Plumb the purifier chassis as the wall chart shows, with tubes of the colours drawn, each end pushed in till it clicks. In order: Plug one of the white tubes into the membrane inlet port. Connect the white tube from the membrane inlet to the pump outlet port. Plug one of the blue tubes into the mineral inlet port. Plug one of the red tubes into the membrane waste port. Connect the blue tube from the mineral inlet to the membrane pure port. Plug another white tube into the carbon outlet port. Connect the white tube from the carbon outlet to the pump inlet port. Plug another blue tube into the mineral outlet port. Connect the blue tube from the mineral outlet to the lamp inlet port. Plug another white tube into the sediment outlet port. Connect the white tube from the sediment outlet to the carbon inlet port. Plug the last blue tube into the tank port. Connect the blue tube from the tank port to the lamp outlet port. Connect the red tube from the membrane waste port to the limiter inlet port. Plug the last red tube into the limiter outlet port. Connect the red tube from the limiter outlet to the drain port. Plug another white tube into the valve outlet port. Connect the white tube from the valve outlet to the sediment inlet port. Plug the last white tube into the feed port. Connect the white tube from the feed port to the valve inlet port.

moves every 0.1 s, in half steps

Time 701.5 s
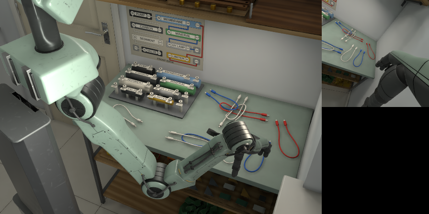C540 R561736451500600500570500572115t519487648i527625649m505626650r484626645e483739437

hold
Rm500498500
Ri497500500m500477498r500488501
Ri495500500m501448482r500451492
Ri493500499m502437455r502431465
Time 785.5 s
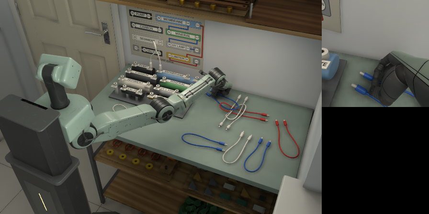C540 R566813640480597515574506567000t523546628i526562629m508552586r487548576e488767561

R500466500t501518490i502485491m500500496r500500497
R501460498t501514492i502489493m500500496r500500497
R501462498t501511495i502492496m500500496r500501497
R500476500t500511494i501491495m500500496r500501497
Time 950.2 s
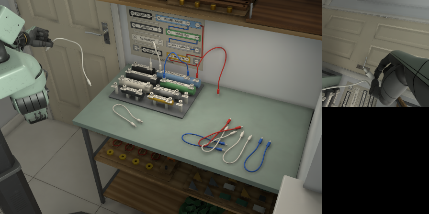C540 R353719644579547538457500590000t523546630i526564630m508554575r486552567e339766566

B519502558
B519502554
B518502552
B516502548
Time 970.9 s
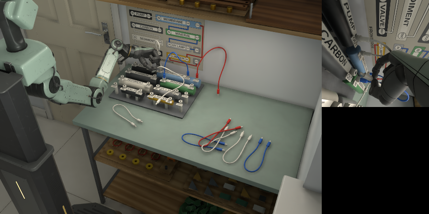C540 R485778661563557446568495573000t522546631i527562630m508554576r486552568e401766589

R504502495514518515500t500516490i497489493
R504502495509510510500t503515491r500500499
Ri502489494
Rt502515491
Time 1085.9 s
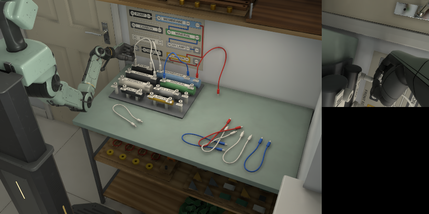C540 R452783701590544502498499600000t522544628i525568630m508553586r487549577e388771587

Rt500489501m500500503
Rt500496499
Rm500500502
hold
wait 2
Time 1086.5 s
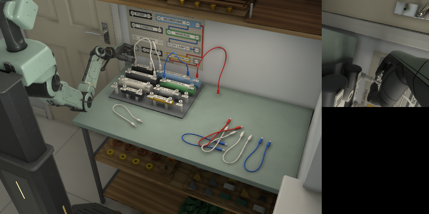C540 R452783701590544502498499600013t522534629i523579631m508553589r487549580e388771587

R496498499
R490494499
R485490499
R481486500
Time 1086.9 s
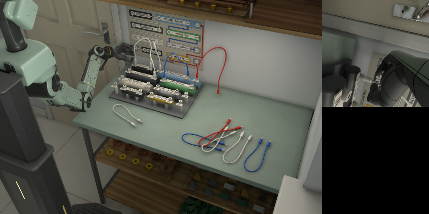C540 R450782701590544502498499600013t522534629i523579631m508553589r487549580e387771587

R475482498503504503500
R470480494506506506500
R469476491509508511500
R472476490511512517500
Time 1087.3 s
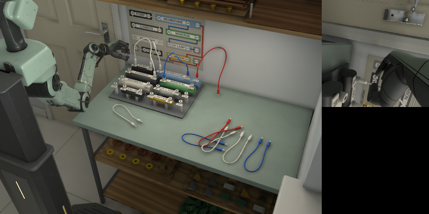C540 R443777700587550500504493600013t522534629i523579631m508553589r487549580e385771587

R477476488514516522500
R482478485517516525500
R489478483519518525500
R494482481519520525500
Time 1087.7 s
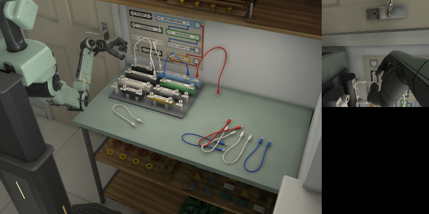C540 R439773696576565498519482597013t522534629i523579631m508553589r487549580e384771588

R499484478519520524500
R503486480519518525500
R505488480519518525500
R507488479519520525500
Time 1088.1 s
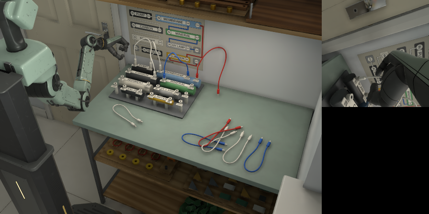C540 R439771692562579499536473589013t522534629i523579631m508553589r487549580e385771588

R510490478517520525500
R512490479517520525500
R512492479519520524500
R514492477519520524500
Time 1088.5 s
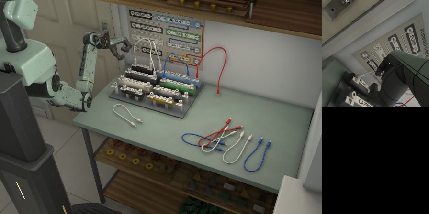C540 R441770687546589503554469578013t522534629i523579631m508553589r487549580e388771587

R515492475519518525500
R514492477519518525500
R517494476517520525500
R517494476517520525500
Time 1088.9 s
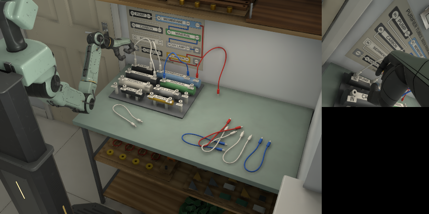C540 R443768682529595511571471565013t522534629i523579631m508553589r487549580e391772585

R514494477519520525500
R515494475517520525500
R515494475517520525500
R515494475517520525500
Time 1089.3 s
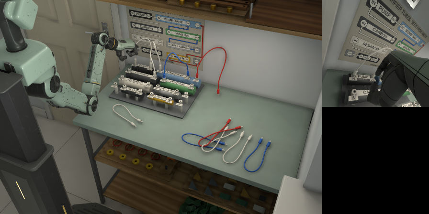C540 R446767677513597522584478549013t522534629i523579631m508553589r487549580e395773583

R517496476517522525500
R517496474517522525500
R515498474517520525500
R515500475517520525500
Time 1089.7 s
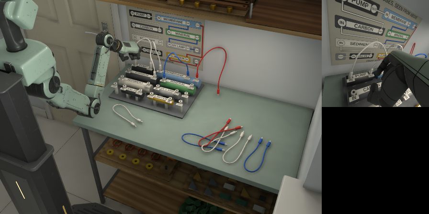C540 R449766672499594534594490532013t522534629i523579631m508553589r487549580e398774580

R515504475515520524500
R514506477513518524500
R513514479512516519500
R510520482510512514500
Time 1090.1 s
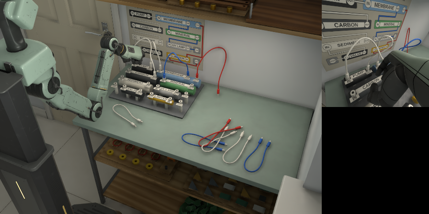C540 R451769668489589544598503519013t522534629i523579631m508553589r487549580e401776576

R507526486505508510500
R504526493
R503522497
hold
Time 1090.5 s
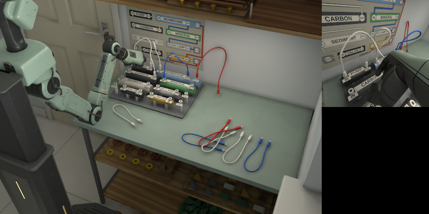C540 R452773666487588546598506517013t522534629i523579631m508553589r487549580e401778572

hold
hold
hold
B499500499
B494500492
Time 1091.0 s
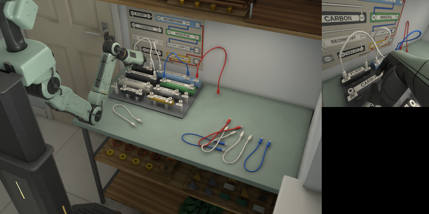C540 R452773666488588546599505516013t522534629i523579631m508553589r487549580e401778572

B486500480
B477501468
R500496494 B468501458
B462502451
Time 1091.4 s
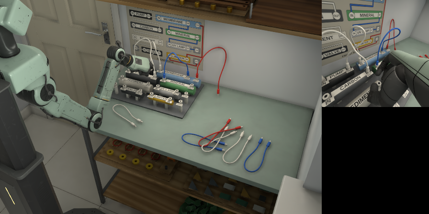C540 R463773646492588546600506506013t522534629i523579631m508553589r487549580e402778561

R499498497 B458502444
R501498498 B456502442
B456502441
B457502442
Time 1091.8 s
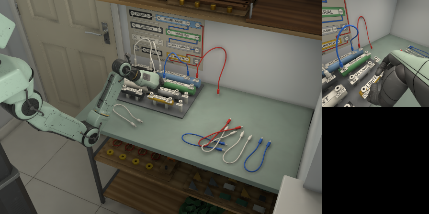C540 R477773610501588547599505488013t522534629i523579631m508553589r487549580e402778537

R500500500 B460502447
B466502454
B473501464
R501502504 B481501476
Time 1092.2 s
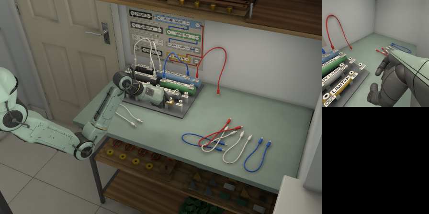C540 R483773582507588547597505475013t522534629i523579631m508553589r487549580e398778519

B489501487
R500502506 B499500493
B511500488
B523500475
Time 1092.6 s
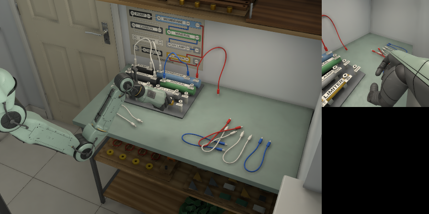C540 R487773579509588547596505472013t522534629i523579631m508553589r487549580e399778516

R506504500 B533499462
R507504498 B541499451
B547498445
B550498442
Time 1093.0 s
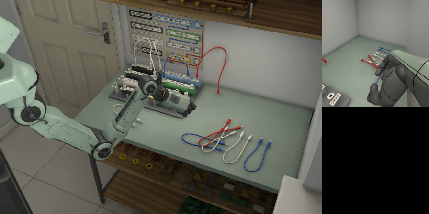C540 R518773565516588545590505458013t522534629i523579631m508553589r487549580e419778517

B550497442
R501500498 B548498445
B542498452
B535499460
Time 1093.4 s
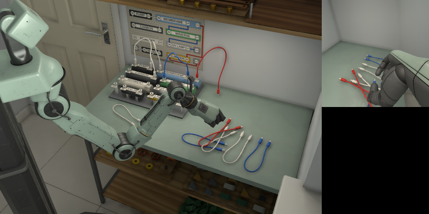C540 R548774547522588542583506444013t522534629i523579631m508553589r487549580e443778515

R496498501 B525499471
B513500484
R495496502
hold
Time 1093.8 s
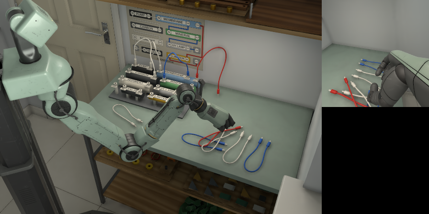C540 R555773541524588541580506441013t522534629i523579631m508553589r487549580e451778513

hold
hold
hold
hold
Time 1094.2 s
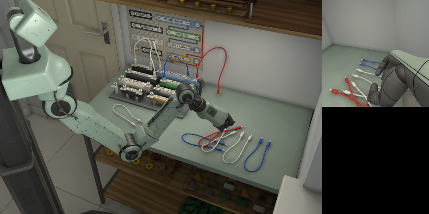C540 R555773542524588541580505441013t522534629i523579631m508553589r487549580e451778513

hold
R513508498
R533520497
R550528496
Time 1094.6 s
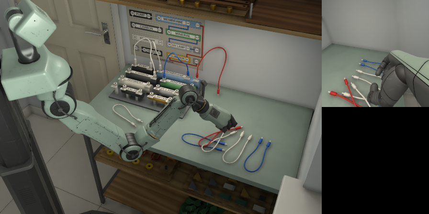C540 R559776541524588541580506441013t522534629i523579631m508553589r487549580e452778513

R561532494
R575534492498500499500
R585534491
R592534491
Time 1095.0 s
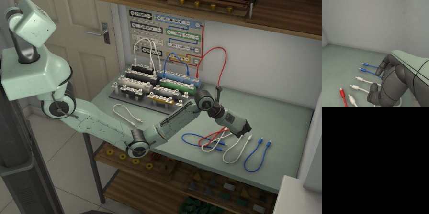C540 R576784540523589540581506441013t522534629i523579631m508553589r487549580e460772512

R594532490
R588532490
R578536493
R559544495
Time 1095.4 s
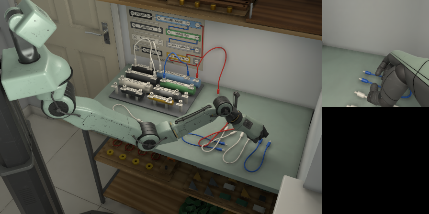C540 R595792538523589540581506441013t522534629i523579631m508553589r487549580e472762512

R538548494501502496500
R520542496
R508532501
R501518503
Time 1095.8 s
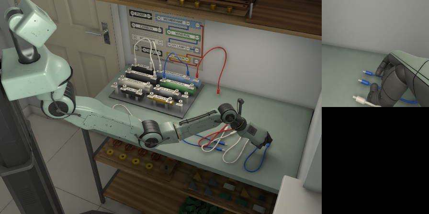C540 R599800537524588540580505441013t522534629i523579631m508553589r487549580e474759512

hold
R500500500
hold
Rt500501500i500498500
R506510502500498500500t500503500
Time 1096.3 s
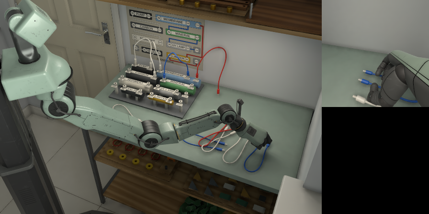C540 R599801538524588540580505441012t522534629i523579631m508553589r487549580e474759512

R513522505500496500500t501505498i501494497m500500499r500500499
R517532506500496500500t500500499i500498500m500500501r500499500
R514538507499496502500t500502500i500498500m500500501
R509536505t500504498i501494498m500500499r500500499
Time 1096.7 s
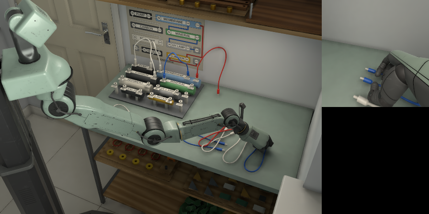C540 R602808539522589541582506444008t522537628i524575630m508553590r487548580e477755512

R504528501t500499501i500499500m499500500r500501500
R500516500501500498500t500498501
R500504500t500499502m500500501r500500501
hold
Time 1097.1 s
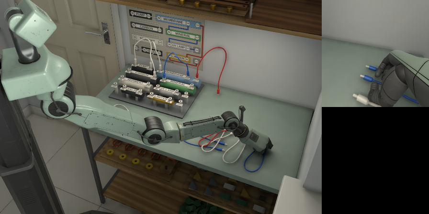C540 R602811539523588541582505444007t522537629i524574630m508552590r487549580e478754512

Rt500501500
Rt500502499i500499500
R500508500t500505499i501495500
R500518500t500504500
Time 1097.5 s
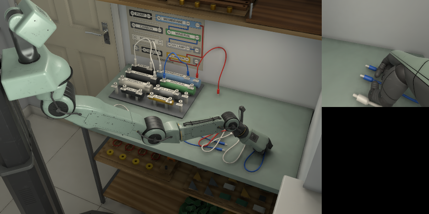C540 R603812539523588541582505444002t523541628i524572630m508552590r487549580e478754512

R500518500t500503500i501495500
Rt500502500i500495500
R497514501t500503500
R497514503t500503500i500495500
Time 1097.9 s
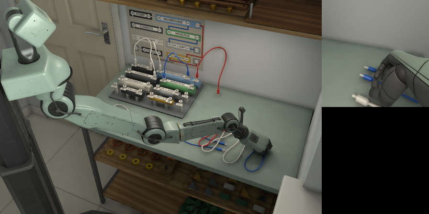C540 R603812539524588541582504443000t523544628i525568631m508552590r487549580e478754512

Rt500504500i499500500
Rt500504500i500501500
Rt500504500i500501500
R497512501t500504500
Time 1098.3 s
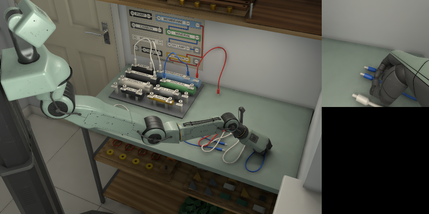C540 R603812539524588541582504443000t523548629i525568631m508553590r487549580e478754512

R497506501t500504500
R497500501t500504500
R497488501t500505500
R499474502t500503498i500496498
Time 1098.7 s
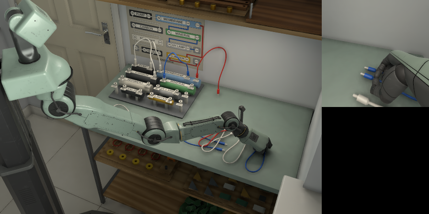C540 R602811539523588541582505443000t522551630i524570632m508553590r487549580e478755512

R500464500t502512492i503487493m500500497r500500497
R500460500t502515490i503483491m500499496r500500496
R500474500t502512492i502487493m500500496
Rm500500496r500500497
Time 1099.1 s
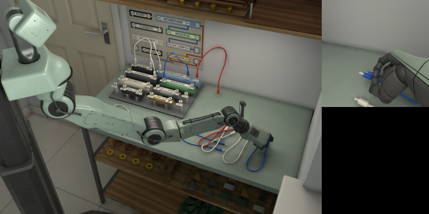C540 R602804539523588541582505443000t524550630i528568631m508552585r487549576e478755512

R500500500m500500496r500500497
Rm500500496r500500497
Rm500500496r500500497
Rm500500496r500501497
